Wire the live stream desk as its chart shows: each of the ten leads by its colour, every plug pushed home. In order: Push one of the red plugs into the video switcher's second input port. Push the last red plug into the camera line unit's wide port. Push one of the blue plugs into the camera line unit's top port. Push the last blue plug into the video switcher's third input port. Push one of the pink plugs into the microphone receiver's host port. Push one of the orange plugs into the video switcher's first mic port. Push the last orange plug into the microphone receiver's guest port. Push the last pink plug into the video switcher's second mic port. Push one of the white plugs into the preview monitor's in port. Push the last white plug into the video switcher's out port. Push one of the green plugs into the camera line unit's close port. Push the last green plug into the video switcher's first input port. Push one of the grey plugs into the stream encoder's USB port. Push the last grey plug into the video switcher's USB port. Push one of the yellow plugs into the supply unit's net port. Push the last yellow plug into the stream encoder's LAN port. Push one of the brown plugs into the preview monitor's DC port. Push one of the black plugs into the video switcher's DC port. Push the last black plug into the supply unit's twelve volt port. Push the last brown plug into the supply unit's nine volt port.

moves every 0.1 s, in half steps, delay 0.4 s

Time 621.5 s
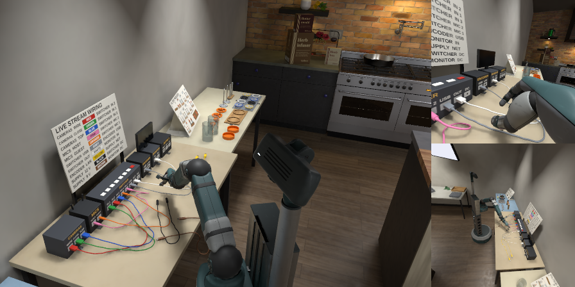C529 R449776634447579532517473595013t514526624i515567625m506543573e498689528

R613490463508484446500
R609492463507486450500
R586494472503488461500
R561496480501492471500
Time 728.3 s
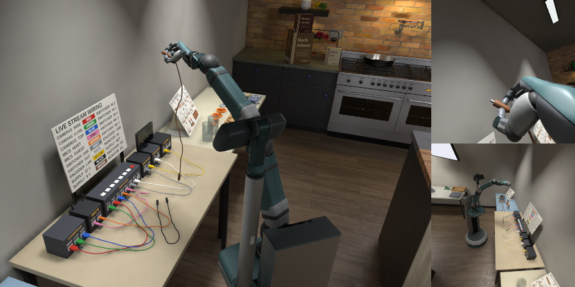C529 R459600606412539527503448585001t518535606i519556608m506545563e552655521

B506500498
B514500495
B523500492
B531500489
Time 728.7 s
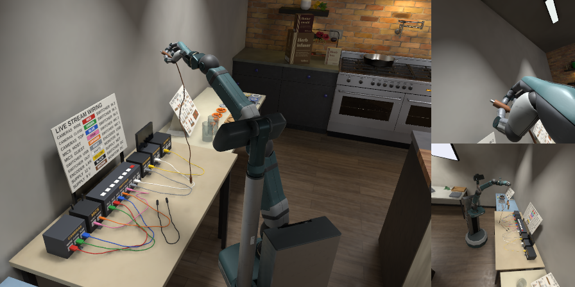C529 R459600606412539527503448585001t518535606i519556608m506545563e552655520

Rt502512494i503487492 B538499486
Rt501508496i502491494 B545499483
Rt501505498i502494497 B552499483
B557499482
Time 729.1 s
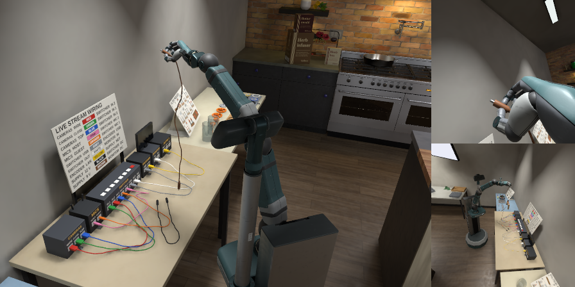C529 R458600612412539528504448585001t518535606i519556608m506545563e551655526

Ri500493496 B562499480
R502500502 B566499479
B568499478
B570498477
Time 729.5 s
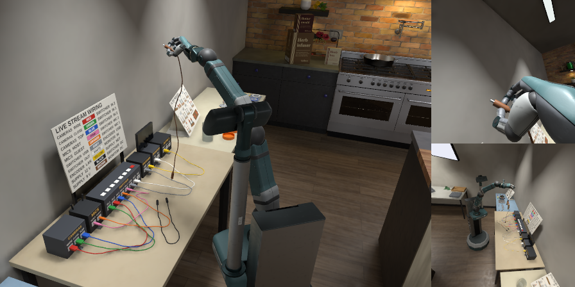C529 R458600636414539532508448585001t519534606i520556608m506545563e547655545

B571498476
B571498478
B570499479
B568499480
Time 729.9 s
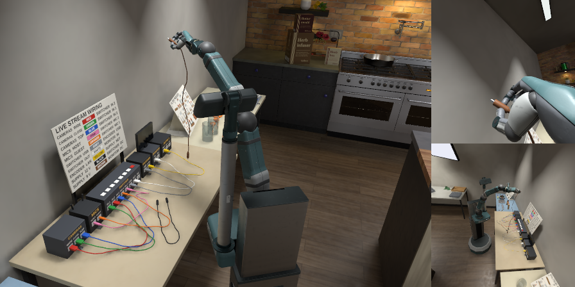C529 R460600670416539537513448584001t519534606i518556608m506545563e542655574

B564499479
B559499480
B554499482
R499498496 B549499484
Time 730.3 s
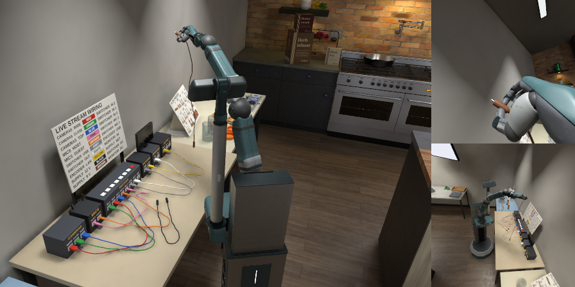C529 R464600707419539543519448583002t519534606i519556608m506545563e539655605

B543499486
B535499489
B527499493
B518500496
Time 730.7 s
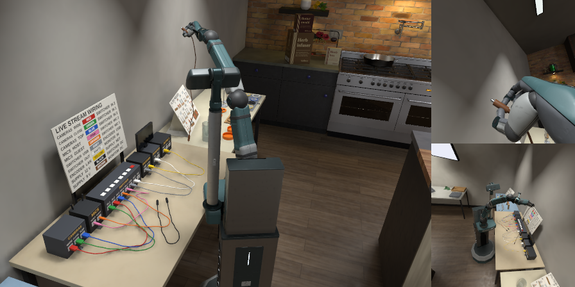C529 R469601739421539548524448582002t519534606i519556608m506545563e538655632

B510500498
hold
hold
hold
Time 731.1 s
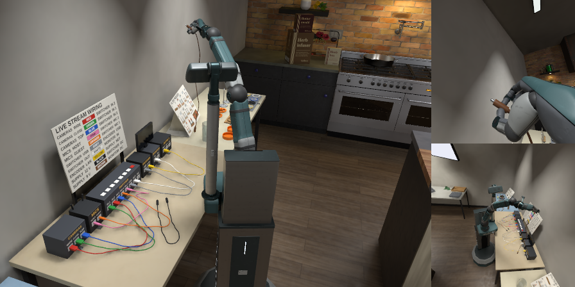C529 R473601758423539550527448581002t519534606i519556608m506545563e539655649

hold
hold
hold
hold
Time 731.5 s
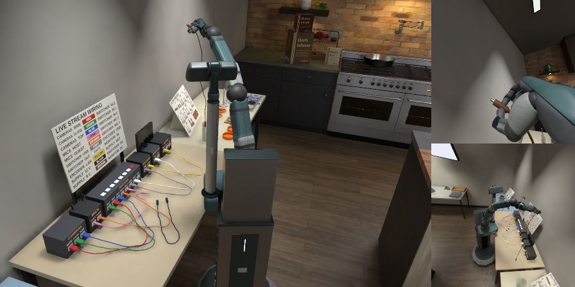C529 R474600760423539551527448581002t519534606i519556608m506545563e539655651

hold
hold
hold
hold
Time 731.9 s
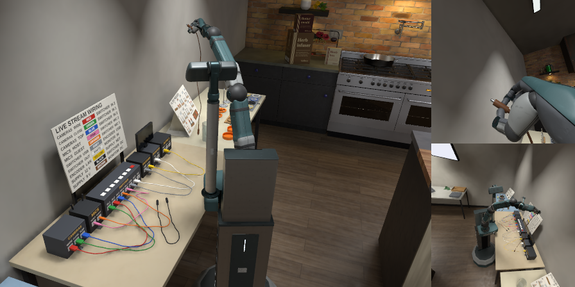C529 R474600760423539551527448581002t519534606i519556608m506545563e539655651

Rt499506497
hold
hold
hold
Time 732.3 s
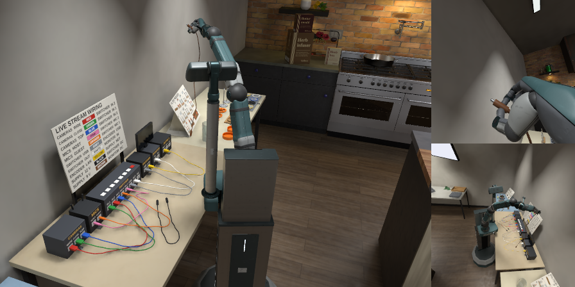C529 R474600760423539551527448581002t519534606i519556608m506545563e539655651

hold
hold
hold
hold
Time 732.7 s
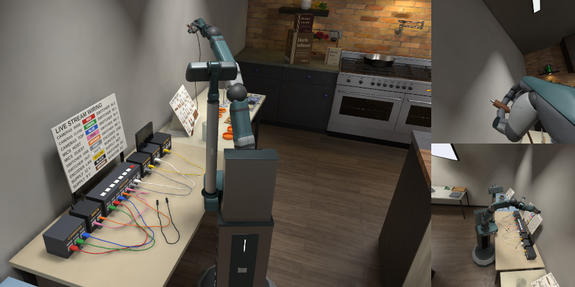C529 R474600760423539551527448581001t518534606i519556608m506545563e539655651

hold
hold
hold
hold
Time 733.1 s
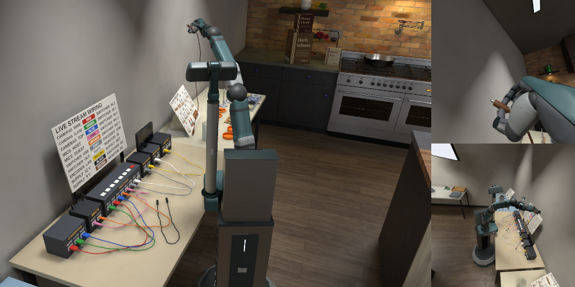C529 R474600760423539551527448581001t518534606i519556608m506545563e539655651

hold
hold
hold
hold
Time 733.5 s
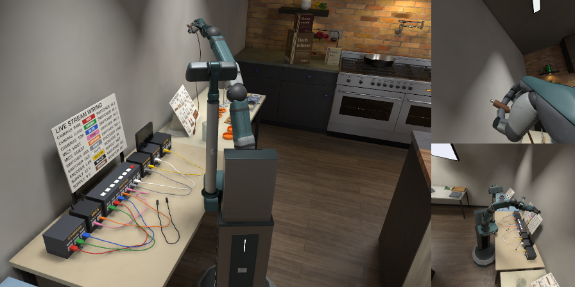C529 R474600760423539551527448581001t518534606i519556608m506545563e539655651

hold
hold
hold
hold
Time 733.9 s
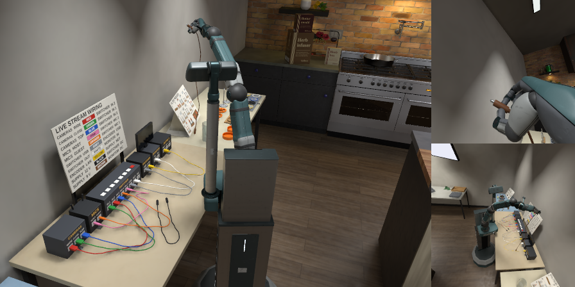C529 R474600760423539551527448581001t518534606i519556608m506545563e539655651

hold
hold
hold
hold
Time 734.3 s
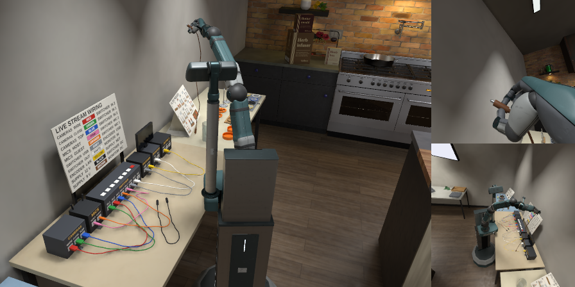C529 R474600760423539551527448581001t518534606i519556608m506545563e539655651

hold
hold
hold
hold
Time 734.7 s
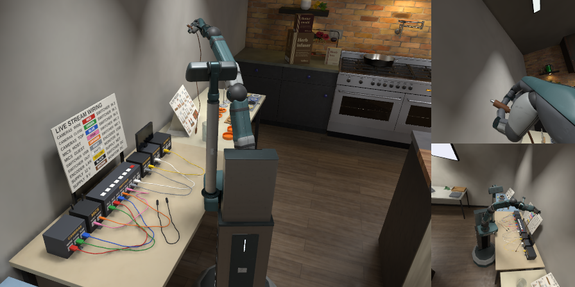C529 R474600760423539551527448581001t518534606i519556608m506545563e539655651

hold
hold
hold
R500502500
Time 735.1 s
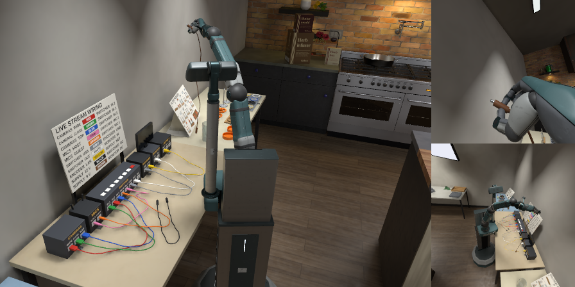C529 R474600760423539551527448581001t518534606i519556608m506545563e539655651

R494516503496500499500
R487534507491498498500
R478560512487498496500
R473578519481498495500
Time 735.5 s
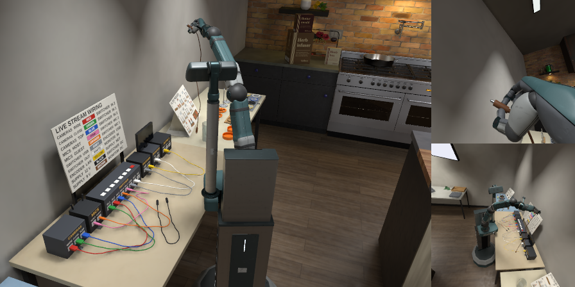C529 R474600760423539551527448581001t518534606i519556608m506545563e539655651

R477586527479498494500
R484588532476500492500t500507496i502491495
R494590536476502490500t500506497i501493496
R505586538476504490500i501492496
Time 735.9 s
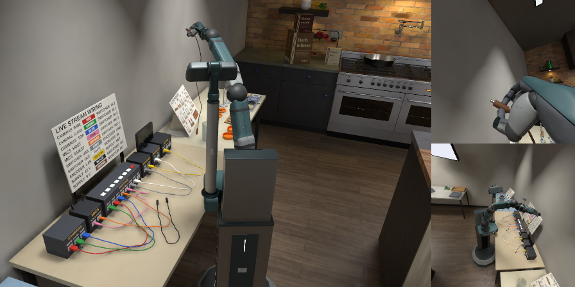C529 R471608761423543548525452584001t518534606i519556608m506545563e539655650

R517582537474508491500i501493496
R533578535472510491500i502492496
R551572523470512491500t501508496i502491495
R562564507470512491500t501509495i502489494
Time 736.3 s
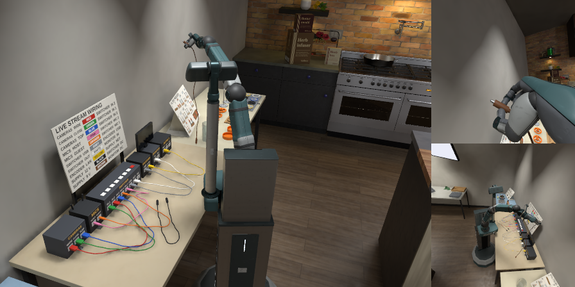C529 R468627768426554540524466591001t518534606i519556608m506545563e537656653

R572560493470512489500t501511495i502488493
R574558482472512491500t501512494i502487492
R573558476474512493500t501514493i503486491
R572560470475512495500
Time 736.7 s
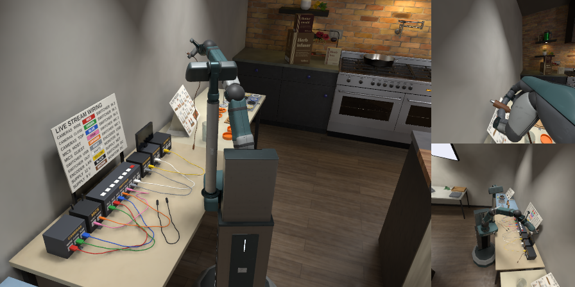C529 R474645774432566532528484595001t518534606i519556608m506545563e537658658

R569564469477512494500
R569564467479512496500
R564564464481512497500
R562564460483512497500
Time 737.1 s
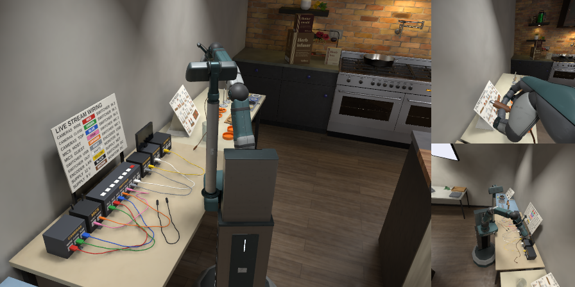C529 R489659770438575523537501593001t517535606i520556608m506545563e542656654

R557566455483510497500
R552568450481510497500
R545568445481510497500
R536566440483508497500
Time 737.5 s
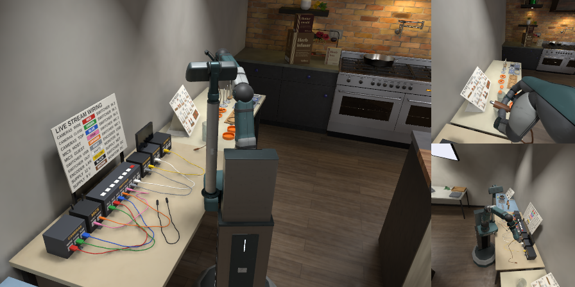C529 R503673763442580517545515588000t517535606i519556608m506545563e547653644

R527566436483504497500
R518566436483504497500
R506566436483502497500
R496566434483498497500
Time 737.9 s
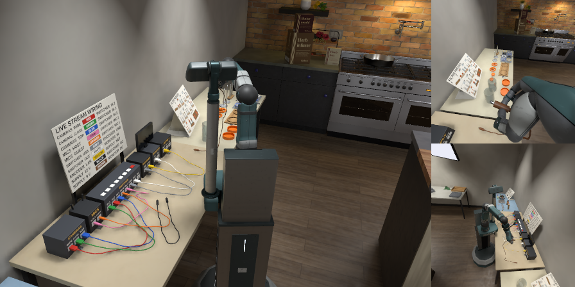C529 R513688751444582511552525582000t517535606i519556608m506545563e550651634

R484566436483494497500t503513493
R474566440485492497500
R463568446487490498500
R452568450490488500500
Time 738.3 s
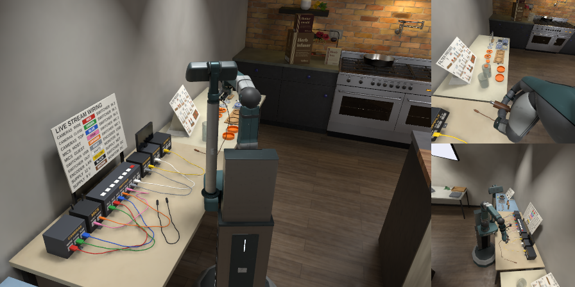C529 R517702737445583503555533577000t517535606i519556608m506545563e552650624

R443566458494486499500
R437566465496484501500
R430566474498484500500
R428566483498486502500
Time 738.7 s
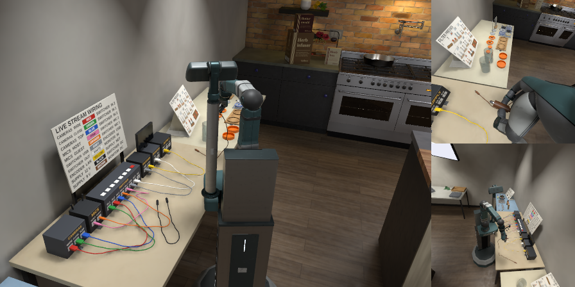C529 R512717723446584492551540576000t517535605i519556608m506545563e554650619

R425568490498486502500
R424568496498488502500
R423566500500488502500
R424566506500490502500
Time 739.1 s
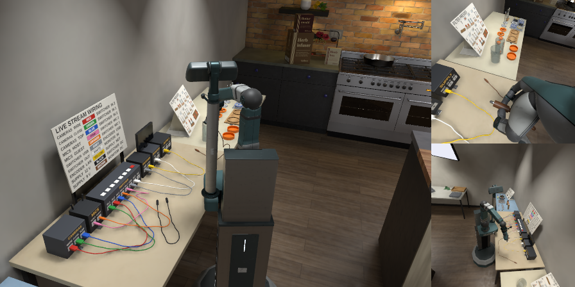C529 R499732715448584483543543580000t518535605i519556608m506545563e553650623

R425566510500492502500
R425566514500492502500
R426568516500494502500
R428566518501496504500
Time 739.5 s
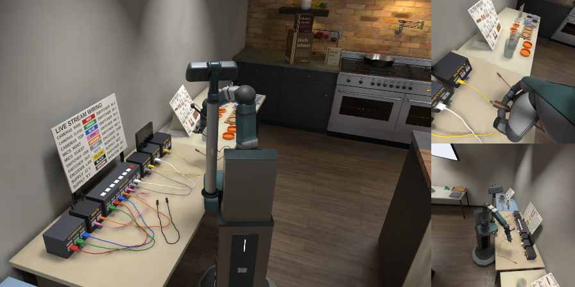C529 R484746714449583477534544583000t518535605i519556608m506545563e546651634

R428566519501496504500
R429566521501496504500
R429566521503496504500
R430566519503496506500
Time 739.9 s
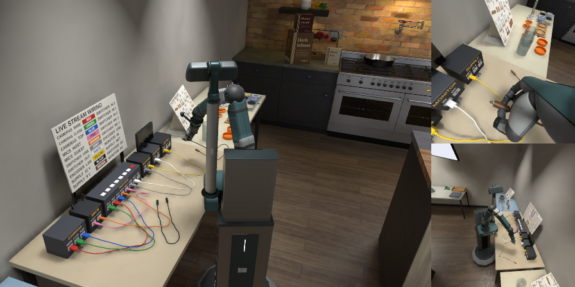C529 R468761717450582473529545584000t518535605i519556608m506545563e534655648

R434566516503496506500
R442564515503496506500
R452562515
R462558515503498504500
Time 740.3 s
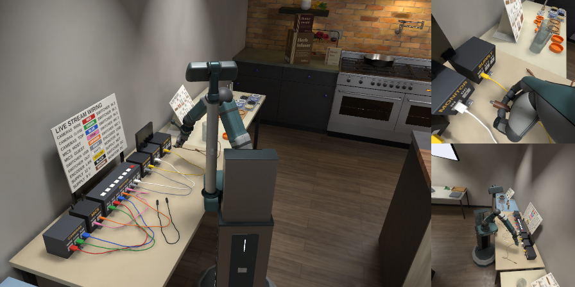C529 R453775721450581471525546585000t518535605i519556608m506545563e521664659

R474546511
R481532508
R491516504t503511495i502488492
R498504502500500500500t503507497i502491495
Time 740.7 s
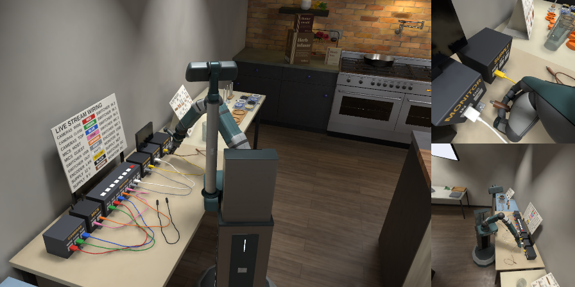C529 R441790724449580470521545587000t518535605i519556608m506545563e510675667

Rt503505498i501493496
Rt502505498
R500500500
R496500501493508497500
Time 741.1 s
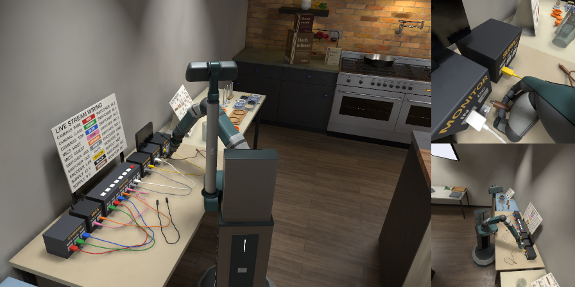C529 R436797725448580471520545587001t518535605i519556608m506545563e505681670

R492500501484516493500
R490502502482518491500
R490502502484518491500
R494500501489512494500
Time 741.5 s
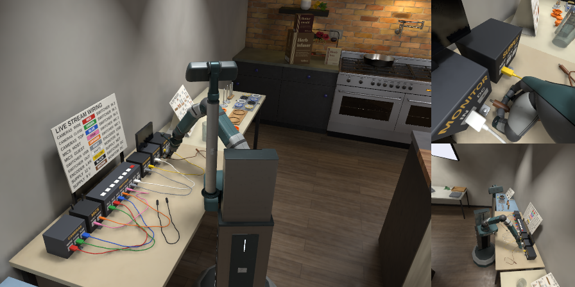C529 R436797725448580470520545587001t520534606i519556608m506545563e505681671

hold
R500498502500500500500
hold
hold
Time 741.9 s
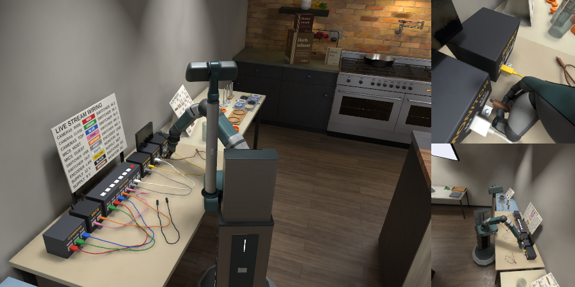C529 R434798725449579467533554578001t520534606i519556608m506545563e503684672

hold
R500500500505494503500
R500500500511490506500
R502498500514488508500
R502498500511488506500
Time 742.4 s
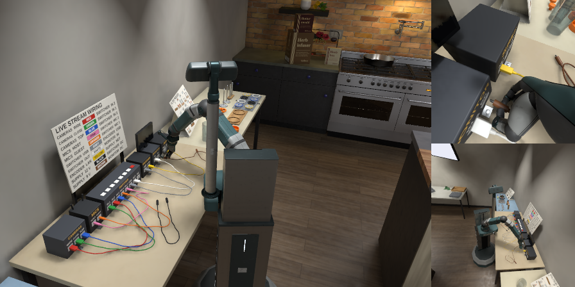C529 R434797726449579467535555576001t520534606i519556608m506545563e503684672

R502500498507492503500
hold
R500500500
hold
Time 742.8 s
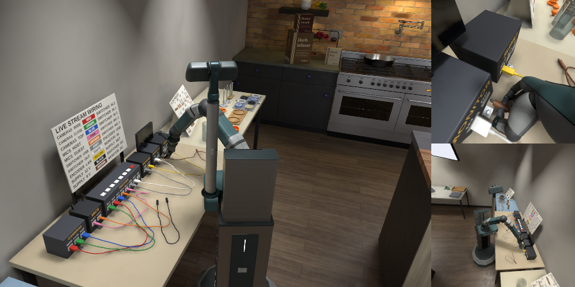C529 R434797726448579469528551582001t520534606i519556608m506545563e503683671

hold
R498498500
R496498503498500498500
R494500503
R493500503
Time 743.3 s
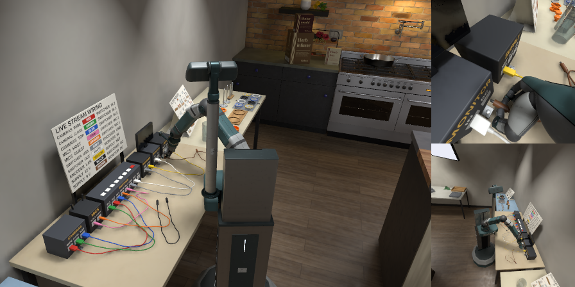C529 R434797726448580469524548584001t520534606i519556608m506545563e504682671

R492500501
R492500501
R493500503
R493498503t500506498
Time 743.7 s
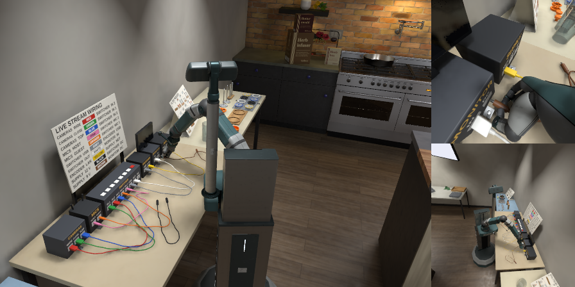C529 R433797726449580468525549584001t520534606i519556608m506545563e503683671

Rt500506497
Rt500508497i501491495
Rt501509496i502490494
Rt501511495i502488493
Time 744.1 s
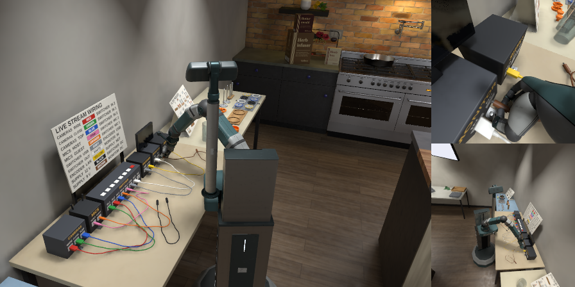C529 R432797727449580468525549583001t519534606i519556608m506545563e503684672

Rt502513493i503486491
R492498501t502514493
R488498502500498500500i500486491
R487498505
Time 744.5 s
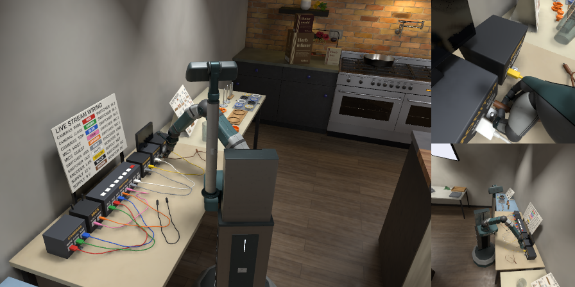C529 R431797727449580468525549583001t518534606i520556608m506545563e502684672

R485500507
R483498505
R481498506500498500500
R483498505
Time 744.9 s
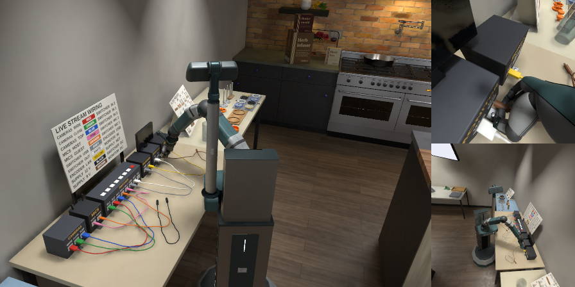C529 R431797727449580468525549583001t518535606i519556607m506545563e502685672

hold
hold
hold
hold
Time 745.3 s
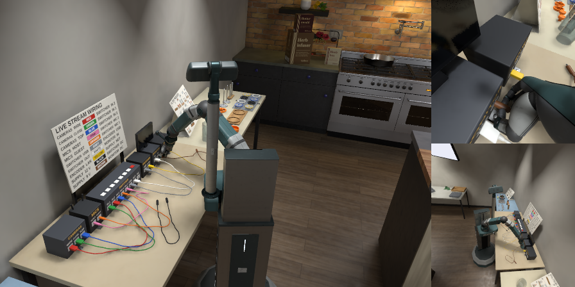C529 R429798728449580467525550583000t517535605i519556607m506545563e501686672

R494498503t503509496i502491495
R500498502t500502499i500497499
Rt500498500i500501500
Rt499496501i498503500
R498500502500500500500t500493499i499507499m500500501
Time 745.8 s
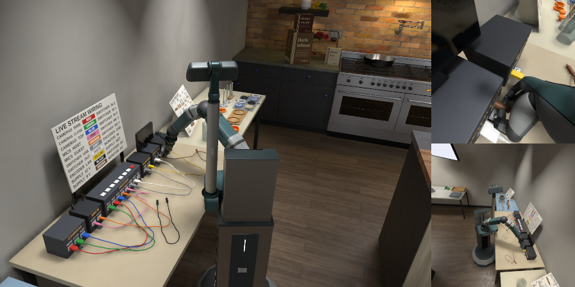C529 R429797727449580468524550583000t517535606i519556607m506545563e501686672

R500498500t500493500i498508499m500499505
R506488499t501497500i499506500m500498507
R514474497t501500501m500498508
R521456494500502500500i500500501m500500506
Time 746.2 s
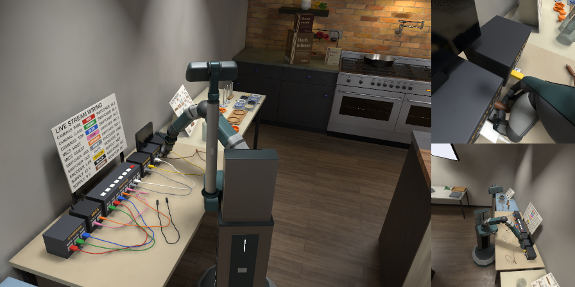C529 R429797728449580468524549584005t517532606i519559608m506545563e501686672

R525444491500500500500t500501500m500501504
R525446481503484493500t500501500m500501503
R521456470506466487500
R514470455507446480500
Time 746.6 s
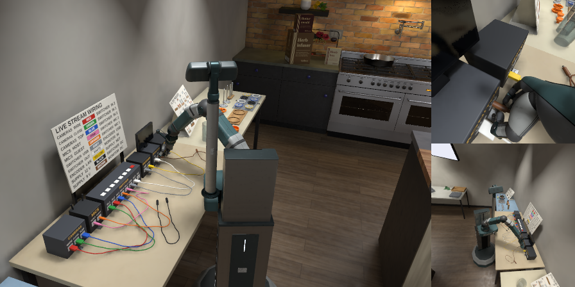C529 R431794727449580468525549584011t517528606i518565607m506543570e503684671

R510482443508428476500
R507486440510420476500
R507488438508418476500
R506488436508414476500
